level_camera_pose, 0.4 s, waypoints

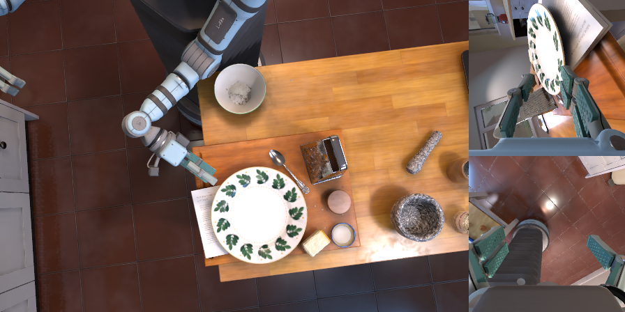R -603 957 327, 0 100 0, -79 0 61, 120. L -73 1034 69, 74 42 -52, -27 90 35, 45. Camera 2083, 0 99 12, 100 0 0
R349739332500600500421500561120 L482758267574542448473590535045

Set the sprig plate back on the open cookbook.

L480755265570547446471588538045
